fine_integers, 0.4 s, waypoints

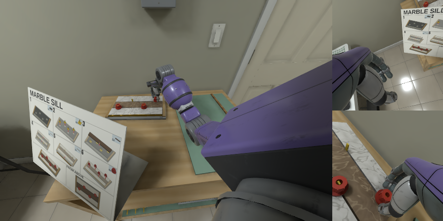R 587 -459 52, -1 -1 -100, 93 -38 -1, 34, tips 15 22 124, 24 72 126, 6 71 125, -10 40 64. L 558 292 435, -37 20 -91, -79 44 42, 30, tips 15 -24 125, 23 -69 125, 6 -69 125, -10 -40 66. Base. Head -49 41. Camera 154 -63 459, 50 -56 -66, -75 -66 0
58704,-45881,5153,26085,17488,-189,3439,1454,2219,12429,2404,7184,12569,590,7132,12506,-986,4012,6398,55761,29225,43494,14562,-24755,-5446,2976,1518,-2438,12458,2338,-6907,12495,593,-6920,12518,-1012,-4018,6582,0,0,0,-8474,7214

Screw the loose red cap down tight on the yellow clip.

58803,-45900,5254,15862,27190,30,3479,1425,2165,12430,2402,7194,12567,587,7096,12502,-987,4048,6566,55781,29214,43482,14561,-24757,-5454,2969,1545,-2414,12472,2335,-6912,12493,589,-6937,12579,-1011,-4018,6591,12,11,1,-8448,7205
